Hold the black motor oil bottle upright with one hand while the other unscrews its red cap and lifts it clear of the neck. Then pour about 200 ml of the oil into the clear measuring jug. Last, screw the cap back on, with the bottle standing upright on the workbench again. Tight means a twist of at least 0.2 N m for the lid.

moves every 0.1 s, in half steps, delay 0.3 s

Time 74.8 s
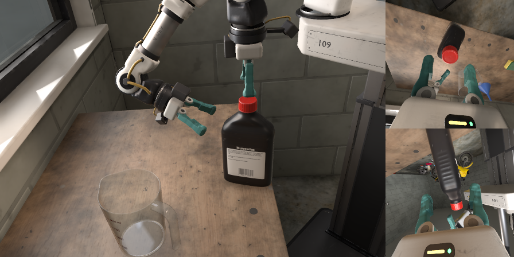C535 R501607406584547473531500595072e514530440 L521584400501600500493500400060e587515359

R548530486 L504536499
R540522487 L504524499
R533516490 L502512500
R523508494
R513504496
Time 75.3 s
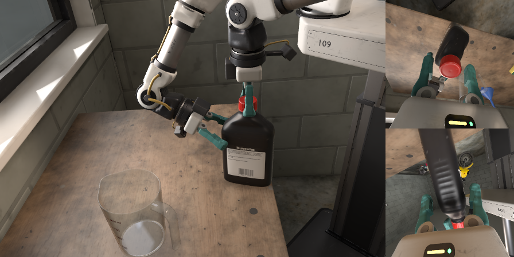C535 R512616402584547473531500595072e516530435 L521595400500600500493500400060e585520359

R506500499
hold
hold
R504498499
R504498499500500500460 L504498501500500500460
R504498499500500500460 L504498501500500500460
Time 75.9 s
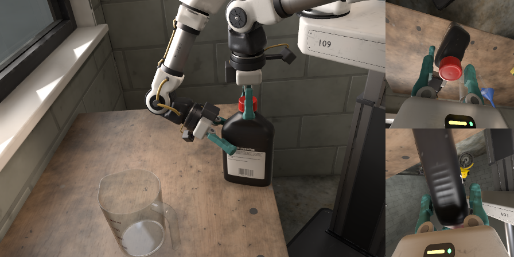C535 R516618401584547473531500595072e516530433 L521596400500600500493500400060e584520359

R502498500500500500460 L504498499500500500460
hold
R504498501500500502460
R504498501498500502490 L502498500500500500460
R504498499500500500490 L502498502500496500490
R504498499500500500490 L502498500500472500490
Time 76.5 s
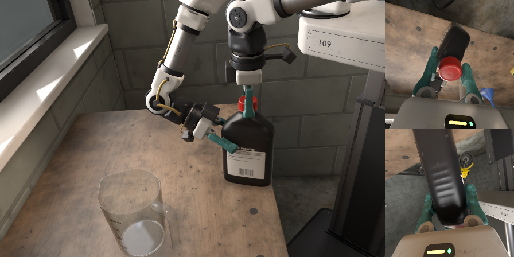C535 R516618401584547473531500595056e516530433 L521596400500600500493500400039e584520359

L504498499500444502490
L504498499500416502500
L502498502500398500500
L502498502500392500500
L502498500500390502500e500480514
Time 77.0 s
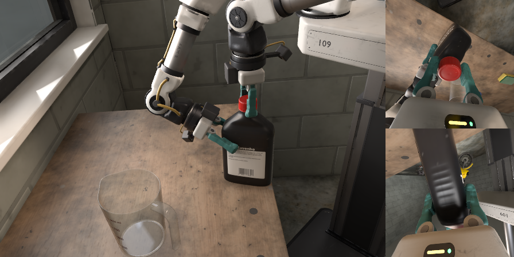C535 R516618401584547474530500595056e517530433 L521596400500600500520500402038e584520359

L502498500500390502500
L502498502502392500500
L502498502502390500500
L502498500500390502500
L504498501500392502500
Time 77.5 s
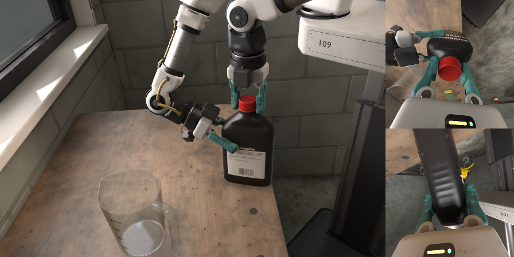C535 R516618401584547473531500595056e517530433 L521596400500600500593500464038e584515362

L504498501500392500500e499480520
L502498500500392500500
L502498500500390500500
L502498502500390500500
L504498501500390500500
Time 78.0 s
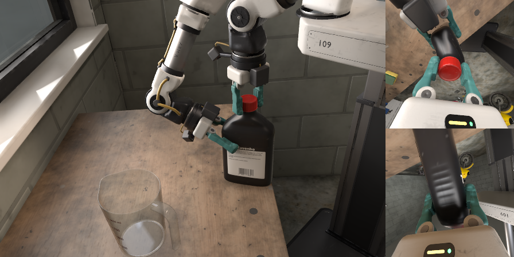C535 R516618401584547473531500595056e517530433 L521596400500600500581500559038e584510366

L504498501500390500500
L502498502500392500500e498484525
L502498502500390500500
L502498502500390502500
L504498501502392502500
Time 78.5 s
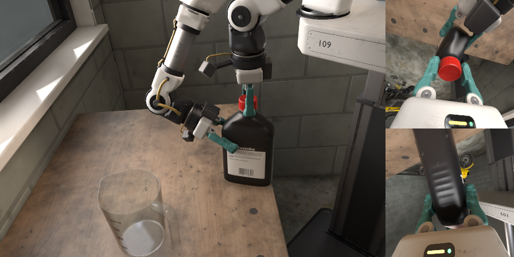C535 R516618401584547473531500595056e517530433 L521596400500600500493500600038e584506372

L502498500502392502500e500496512
L502498502502390500500e499502504
L502498502500394500500
L502498502500408502500e498502498
L502498502500422502500
